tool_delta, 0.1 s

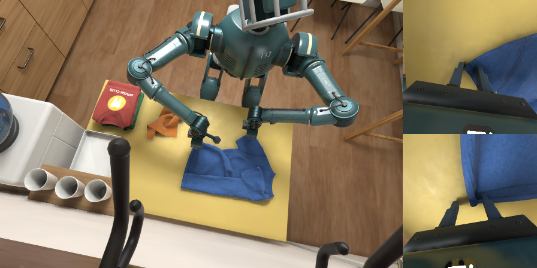R 42 1017 314, 0 100 0, -19 0 -98, 54. L 304 1021 360, 17 98 -4, -19 0 -98, 29. Base. Camera 1796, 6 94 33, 100 -6 0

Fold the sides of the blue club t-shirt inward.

R500499500500500500492 L500500502500500500500 B500500500
